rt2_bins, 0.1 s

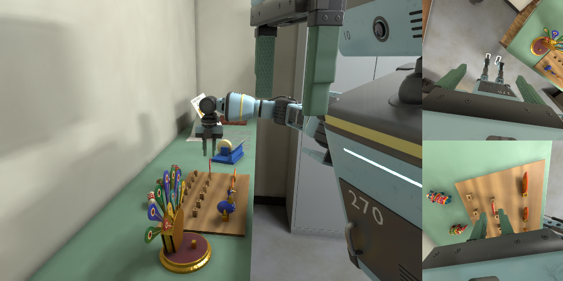R 292 -736 131, 0 1 -100, -93 36 0, 26. L 365 94 486, 0 0 -100, 0 -100 0, 110. Base. Camera 503 379 525, -18 -94 -28, -98 20 -1

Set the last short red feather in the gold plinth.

0 128 128 122 128 128 128 195 128 128 128 128 128 128 0 128 128 128
